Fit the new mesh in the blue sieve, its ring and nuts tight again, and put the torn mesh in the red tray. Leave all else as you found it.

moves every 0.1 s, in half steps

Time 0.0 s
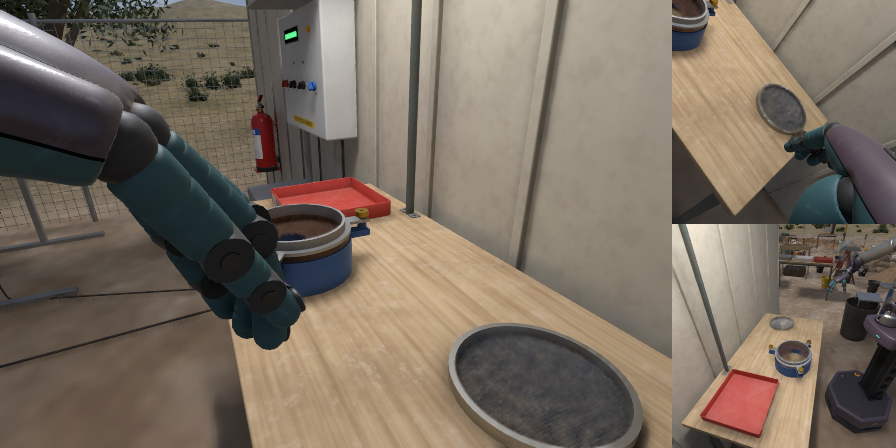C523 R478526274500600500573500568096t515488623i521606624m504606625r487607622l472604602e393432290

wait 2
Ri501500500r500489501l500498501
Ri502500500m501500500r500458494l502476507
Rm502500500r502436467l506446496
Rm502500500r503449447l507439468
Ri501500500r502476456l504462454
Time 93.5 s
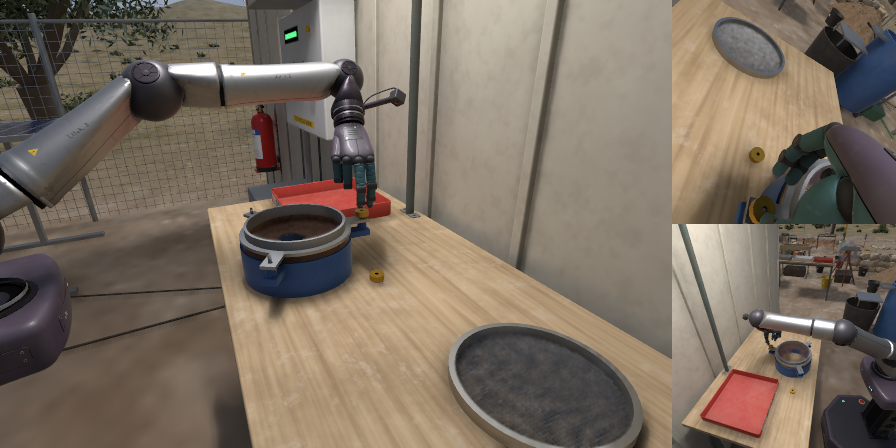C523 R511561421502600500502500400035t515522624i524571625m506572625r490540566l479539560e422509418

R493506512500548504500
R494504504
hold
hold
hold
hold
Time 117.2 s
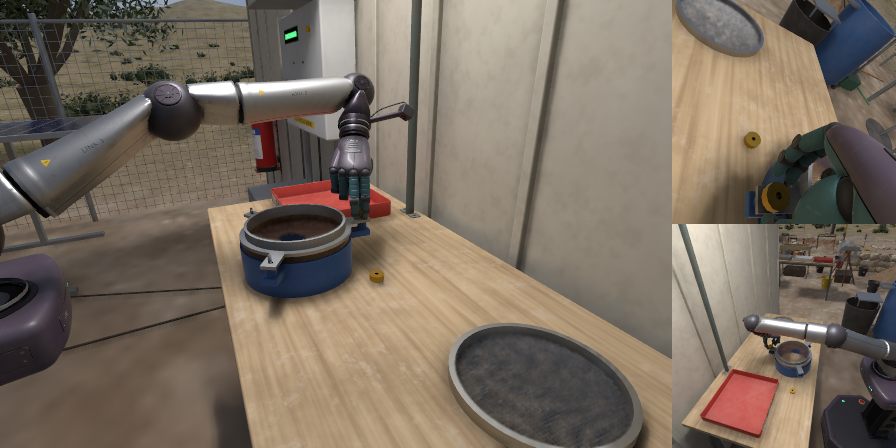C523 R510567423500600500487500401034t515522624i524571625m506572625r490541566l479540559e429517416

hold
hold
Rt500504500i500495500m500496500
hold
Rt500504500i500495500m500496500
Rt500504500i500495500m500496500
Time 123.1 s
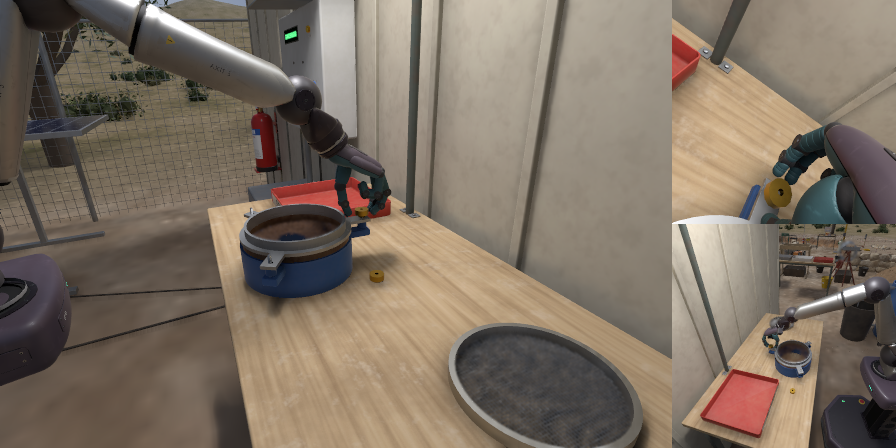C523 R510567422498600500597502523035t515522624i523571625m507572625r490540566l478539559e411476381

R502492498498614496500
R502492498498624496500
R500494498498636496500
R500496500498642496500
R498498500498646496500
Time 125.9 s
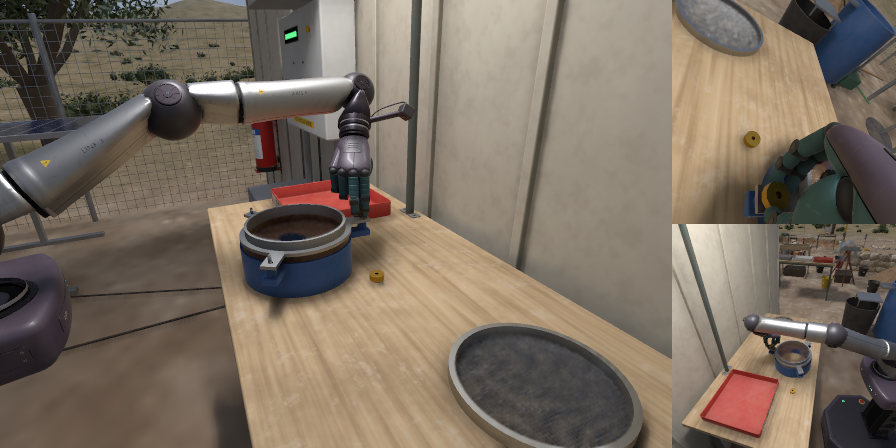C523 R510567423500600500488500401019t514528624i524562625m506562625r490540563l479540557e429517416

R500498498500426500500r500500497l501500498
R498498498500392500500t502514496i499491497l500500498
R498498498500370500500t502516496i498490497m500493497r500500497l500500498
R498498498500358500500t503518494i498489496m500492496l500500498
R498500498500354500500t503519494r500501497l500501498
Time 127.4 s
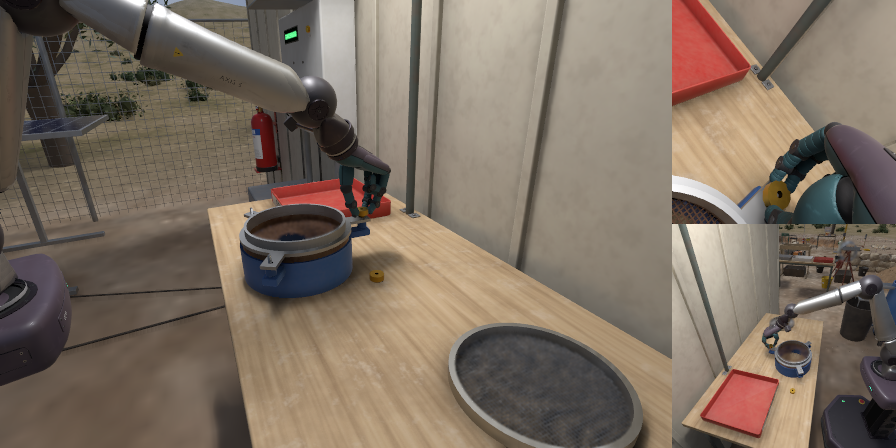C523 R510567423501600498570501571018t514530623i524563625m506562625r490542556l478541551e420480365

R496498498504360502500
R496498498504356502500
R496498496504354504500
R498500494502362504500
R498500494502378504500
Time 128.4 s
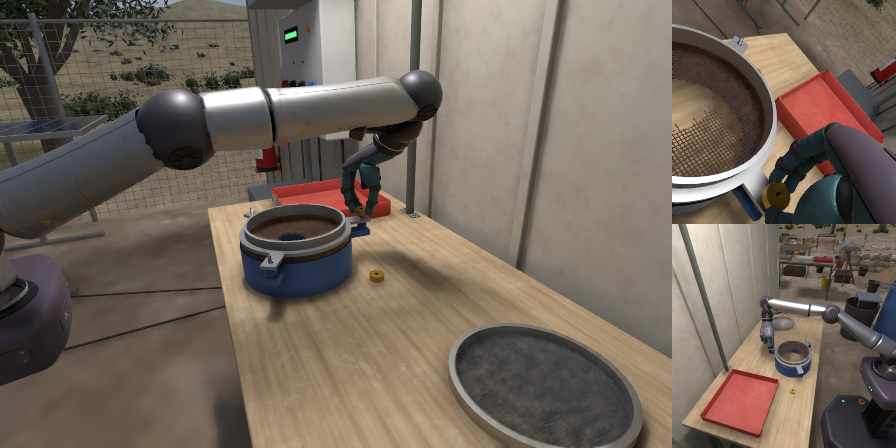C523 R510566423500600500434500575018t514529623i524562625m506561625r490542556l478541551e450519371

Rt504514496i498490497m500494498
Rt504517495i498489496m500493497
Rt503519494i499488496m499492497
hold
R498490496
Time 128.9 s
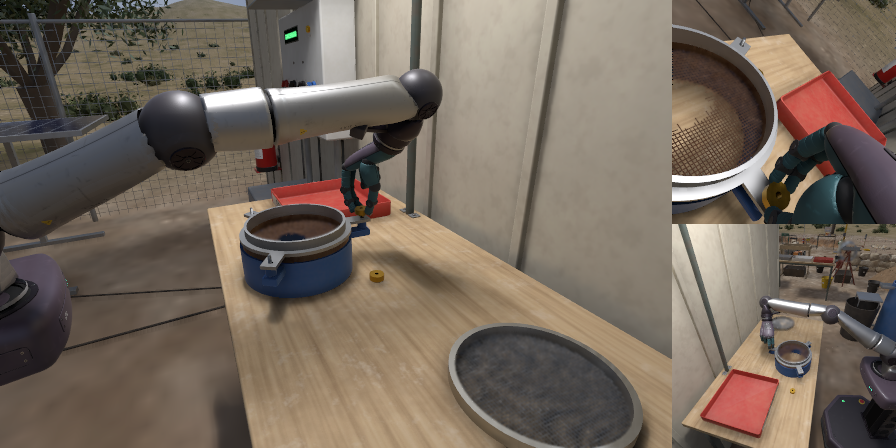C523 R510566423501600500433501574018t514529624i524562625m506561625r490543556l478541551e450520372

R498476496t504519494
R500468496500506500500
R504474492500516500500
R516492491500534500500t503516495m500494498
R535514486500562500500t502513497i498490497m501496499
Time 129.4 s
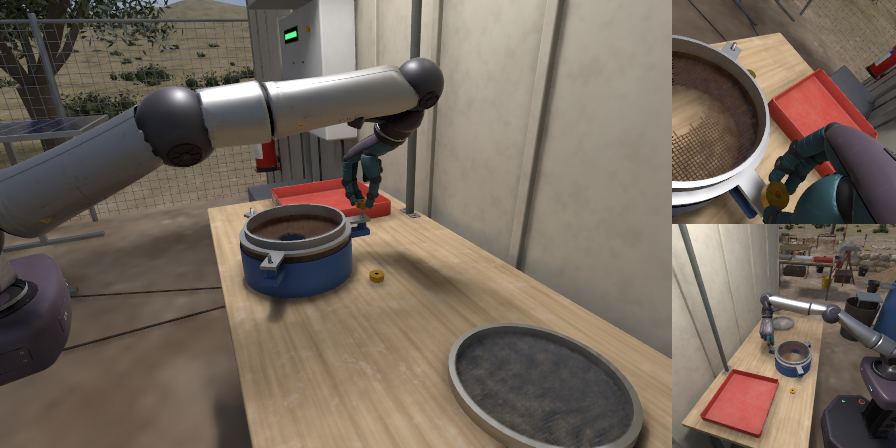C523 R511562422500600500439500579018t515529624i524562625m506561625r490543556l478541551e449518371

R551532479500588500500
R561548473502606500500t502515496i497489496m500495498
R564558471502610500500t502518495m500494497
R557568475502600498500t502520494i498488496m499493497
R545574480502578498500e488482463
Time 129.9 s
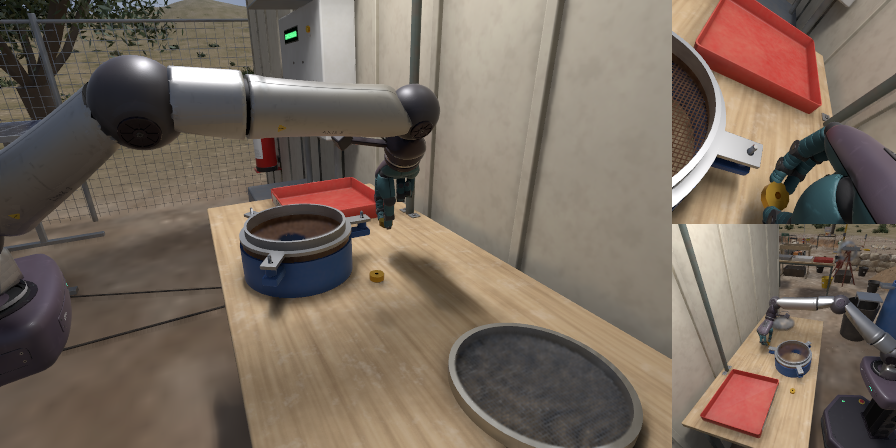C523 R523572417499600500502500600018t515528624i523562625m506561625r490543556l478541551e445509357

R527578487500548498500e499502476
R512576493500524498500
R502568498500510498500
R500554500t502514496i498490497m500496499
Rt502513497m500497499
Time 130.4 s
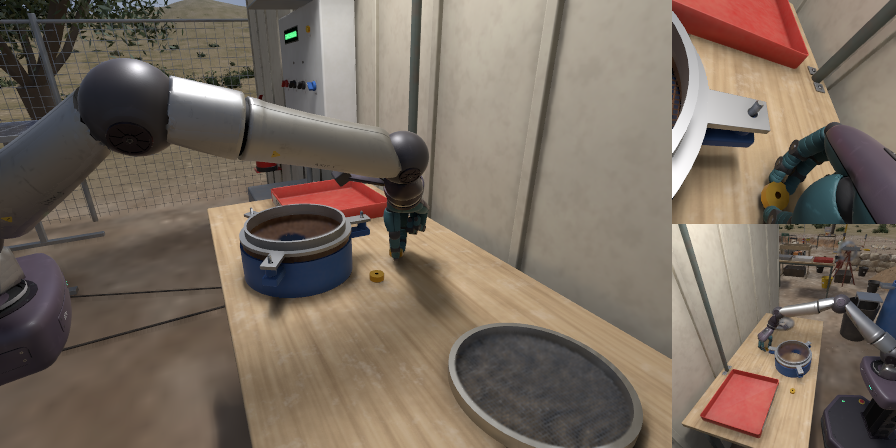C523 R527587416500600500524500597018t515529624i524562626m506561625r490543556l478541551e446511353

R498512500t501513496
Rt501514496m500496498
Rt502517495i498489496m500495498
Rt503519494i498488495m500494497
Rt502516495i498490496m500495498
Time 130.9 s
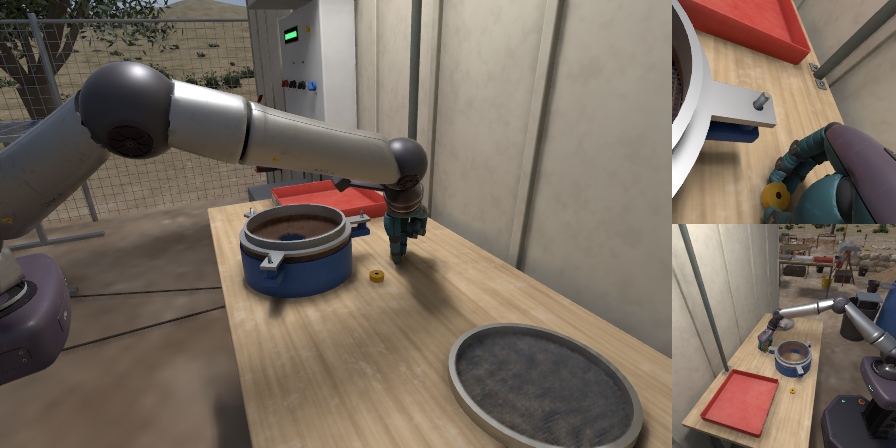C523 R527589416501600500525500597018t515528624i524562625m506561625r490543556l478541551e446512353

Rt501506498i499496499m500498499
R498502500500502500500t500499500i500501500m500501500
Rt500497500i500503500m500503500
R498498500500504500500t500495500i500505500m500505500
R496478500t500492500i500510500m500511500r500499502l501498502
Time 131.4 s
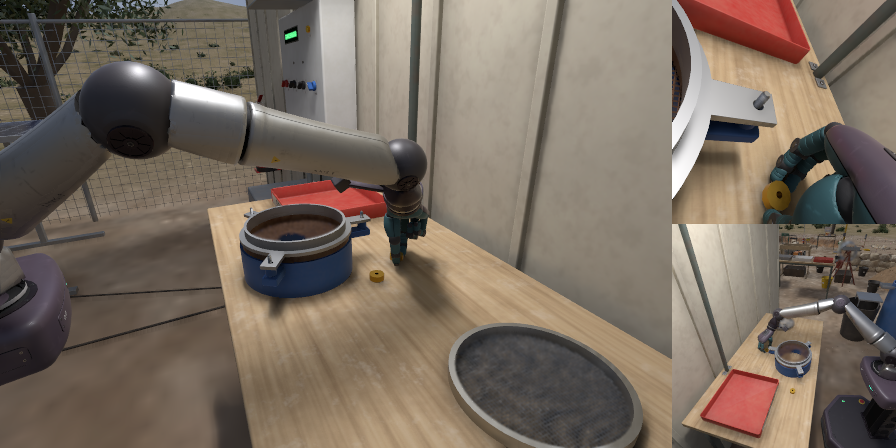C523 R527589416500600500526500597024t515525624i524565625m506564625r490543556l478541551e446511353

R496450500t500495500i500508500m500508500r500498506l501498505
R498416498t500499500i500504500r500498504l501498505
R496394500r500499506
R486390499500502500500r500499504l500500502
R468398498r500500504l500500502
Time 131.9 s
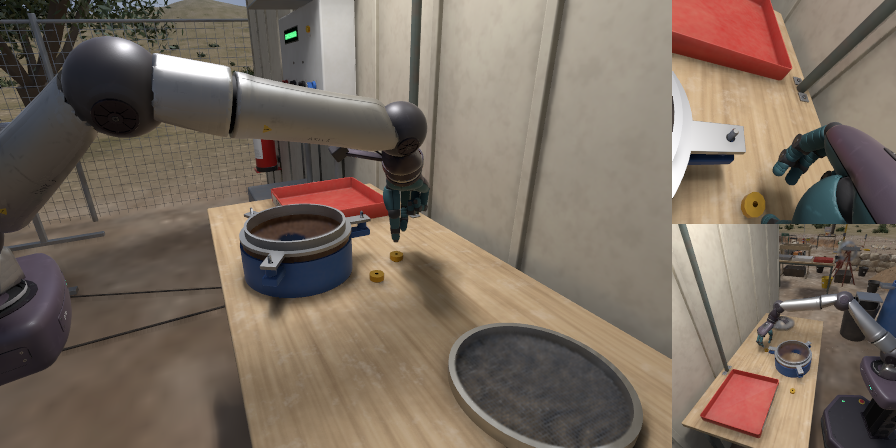C523 R527574416501600500527500596035t515522624i524572625m506572625r490540563l479539557e443505354

R440418495500506500500
R410434494500508502500r500500502l500500502
R386454494500512502500
R374470492500512500500
R370484492500514500500
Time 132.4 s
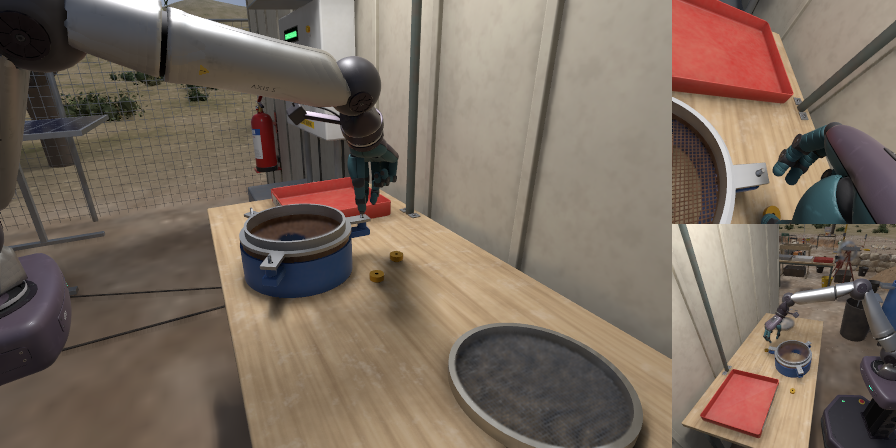C523 R509560415500600500533500595035t515522624i524572625m506572625r490540566l478539559e427486349

R368490491500514500500
R368494491500514502500
R370496492500512502500
R388498492500510502500
R410498494500508500500
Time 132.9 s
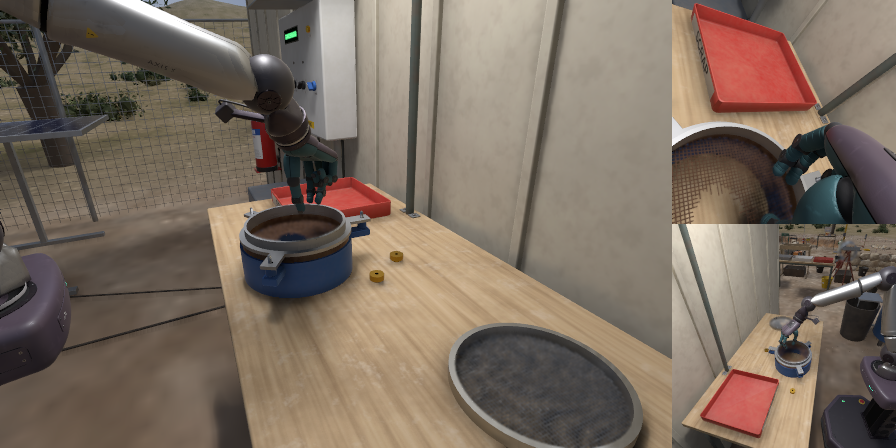C523 R483559413500600500541500591035t515522624i524572625m506572625r491540566l479539559e404472347

R444498495
hold
hold
hold
hold
hold
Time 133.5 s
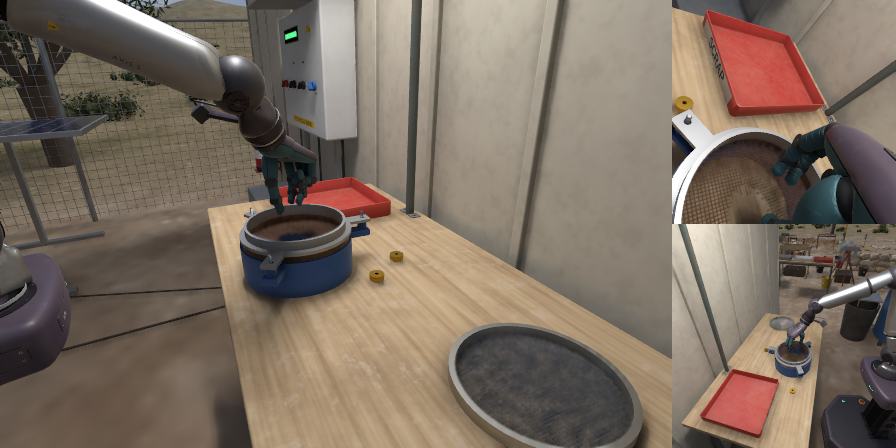C523 R476559413500600500543500590035t515522624i524572625m506572625r490540566l479539559e397469348

R498498500
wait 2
R500498500t500499501i500502500m500501501
Rt500487502i500516500m500509501r499500504l500500501
Rt499467499i500537494m500528498r498507526l501500514
R498498500t499453489i498547486m499545490r496539547l497516538
Rt499457483i497540483m498547483r497579537l493557541
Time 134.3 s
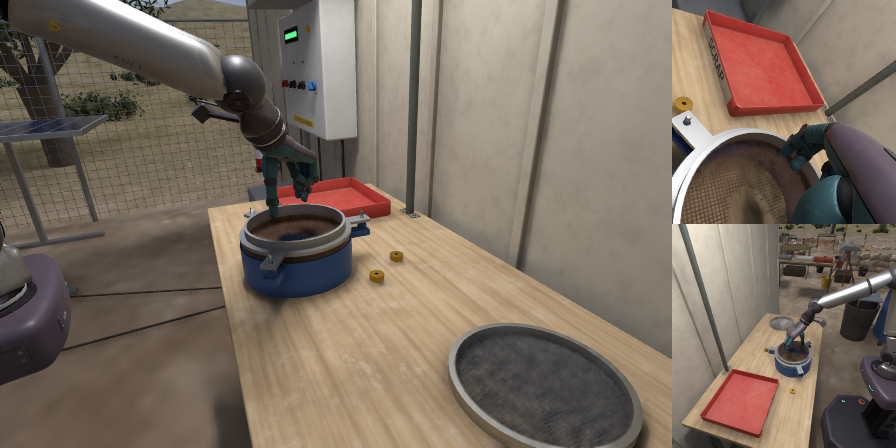C523 R476559413500600500543500590095t514492624i523606621m506598623r489547594l479539576e398469348

Rt499472483i498524486r499582512l489583511
Rt501488490m499515491l493568488
Rt502495495r501521491l498531483
Rt502499498r500506496l501508492
Rt501504504i500495505m500495505r500496504l503498503
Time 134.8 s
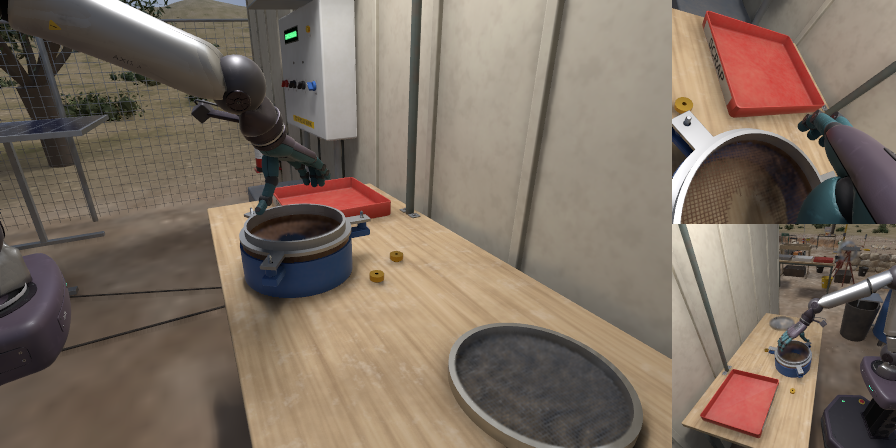C523 R476559413500600500543500590096t515464607i521630607m504630609r487630605l469622588e398469348

R498498498500502500500m500495504l502497503
R498498498500504500500i500495504m500495504l501498503
Rt500504503i500494505m500495504r500495504l501498502
R498508498
R500526498t500503502
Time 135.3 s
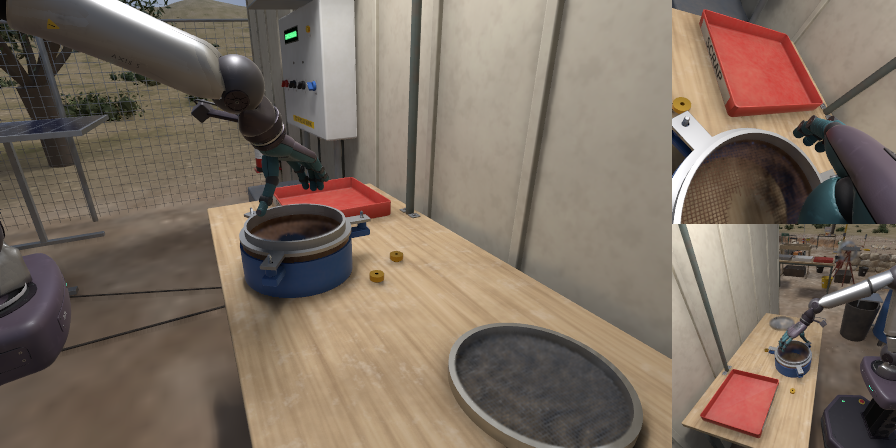C523 R476559413500600500545500589096t515469612i521623613m504623615r488623611l472618592e397469349

R502546498500498500500t500503502
R504556498500496500500t500501501i500497501m500498501
R502556500t500499499i500500499m500499500
R502550498t499500500
R498538498t500501500i500502499
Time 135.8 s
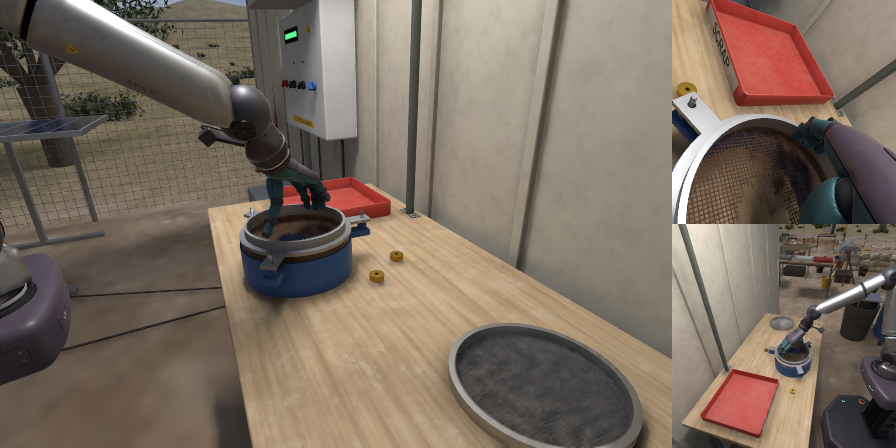C523 R477569413500600500543500590096t515471613i521620615m504620616r488621613l472616594e404472346

R498522498
hold
hold
hold
R498500500t500496497i500504496m500505496r500505496l498506494
R498502500t500490491i500509492m500510492r500509492l498507493
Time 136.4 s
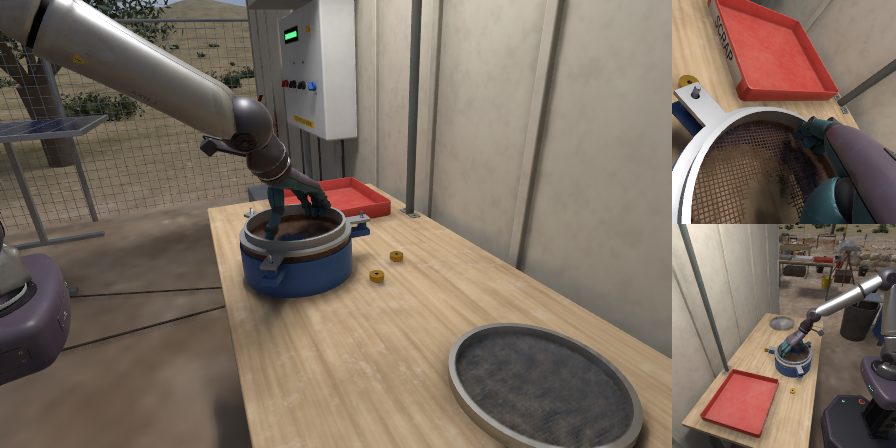C523 R477572413500600500543500590096t515472614i521621614m504621615r488622612l472617592e406473346

R498504500t500491492r500509492
R498504498l498505494
Rt500494495m500504497l499503496
Rr500505497
R498502500500500500500t500492494i500503498m499505497r500505496
Rt500491493r499506496
Rt500490492i499503498m499506497r499507496
R498500500500500500500r499507495
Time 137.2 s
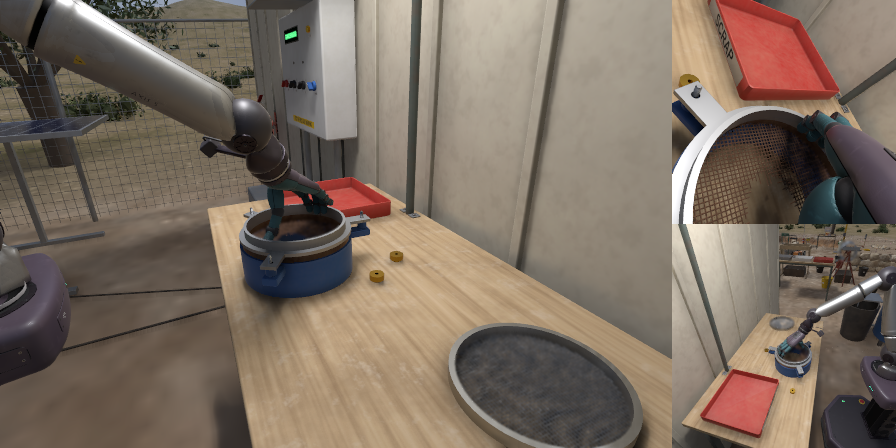C523 R477573413500600500544500590096t514469610i521628608m504628609r488628606l470623585e406473346

R498498500t501488491i500504498m499507497r500508495
R498494500t501487490i500504498
R500490500t502486489m499507496r500508494
R500486500t502485487m499507496r500508494
R500482498t503484486i500504497r499509493
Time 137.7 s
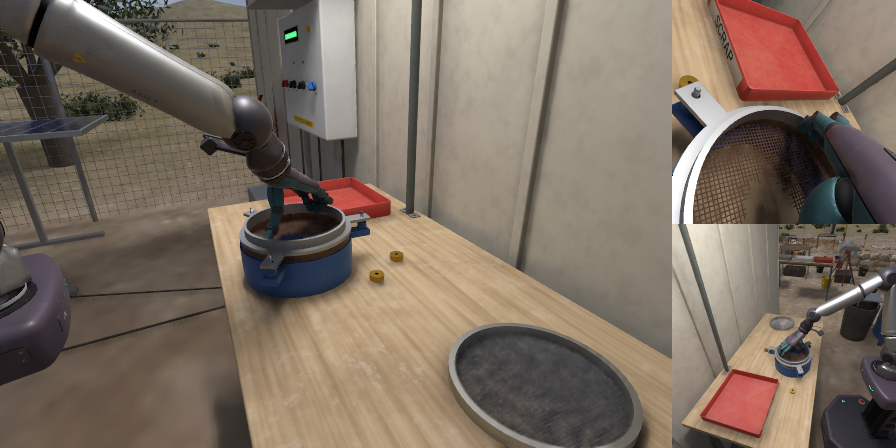C523 R477572413500600500544501590096t514469611i521629608m504629609r488629606l470624585e406473346

R498478498t502483484m499508495
R498478498t502482483
R498478500t503481482i500504496r499510492
R498478500t503480481
R498478500t503480480i500505496r499511491
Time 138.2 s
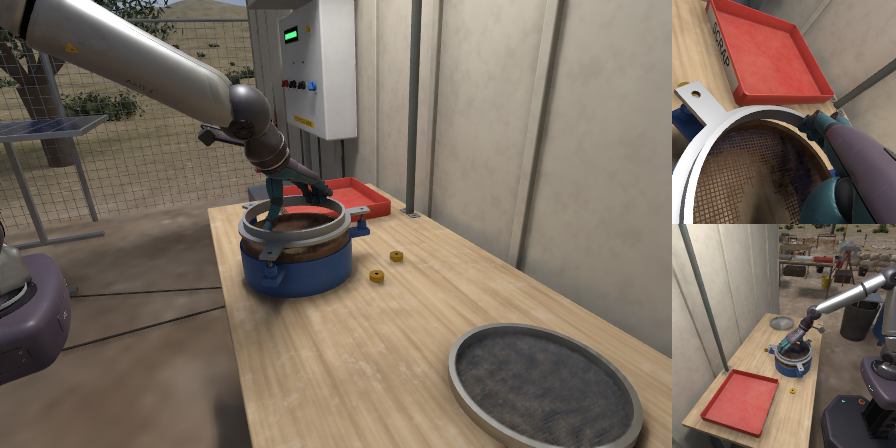C523 R477568413500600500544500590096t514469610i521629607m504629609r488628606l470624585e403471347

R498472498t503479479m499509495
R500466498t503478478m499509494r499512491
R500464498t504478478m498510494r499512490
R498468500t504478477r499513490
Ri500506496m498510493
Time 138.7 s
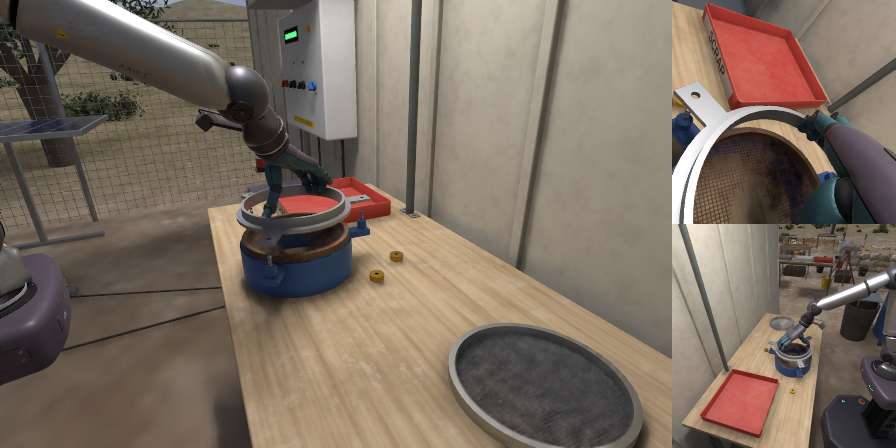C523 R477562413500600500544500590096t513469610i521629607m504629609r488628606l470624585e400470348

R498488500t505477476m498511493r499514489
hold
Rt507476475m498511493
Ri500507495r498514488
Rt508475474m498512493r498515488
R500492490
R505482476500496500500t508475474r498516487
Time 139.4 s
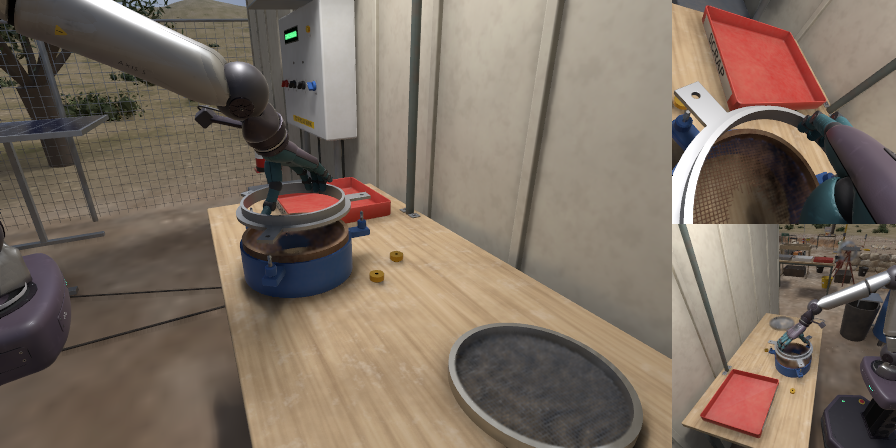C523 R477561412500600500544500590096t514470611i521629608m504629609r488629606l470624585e399469348

R513478449500492500500t508475473m498512492
R522482417500484500500i500507495r498516486
R532490387500480500500t508474473m498512492
R536496372502476502500r498517486
R537498366502476502500t508474472i500507494
